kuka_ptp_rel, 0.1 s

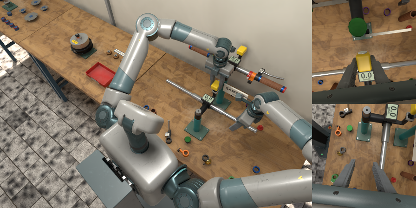R joints 133 42 -124 121 -54 58 -36, 488 -145 259, -4 30 -95, 99 12 0, 51. L joints 122 19 -115 94 -61 76 72, 606 65 262, 1 0 -100, 13 -99 0, 37. Torso joints 714. Base. Camera -110 -372 1279, 34 47 -82, 73 -68 -9

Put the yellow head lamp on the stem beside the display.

L: PTP_REL {A1 -0.19, A2 0.00, A3 -0.12, A4 0.21, A5 -0.22, A6 -0.29, A7 0.18}
L: GRIP(26.9)
